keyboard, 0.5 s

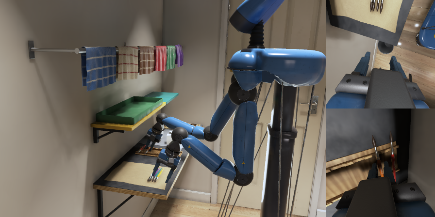R -83 671 1803, -38 92 11, -88 -39 26, 21. L -1 605 1251, -36 93 9, 90 37 -23, 59. Base. Camera 1468, 0 22 98, 100 -2 0

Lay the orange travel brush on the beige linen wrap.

R> a1 f11 w6 x6
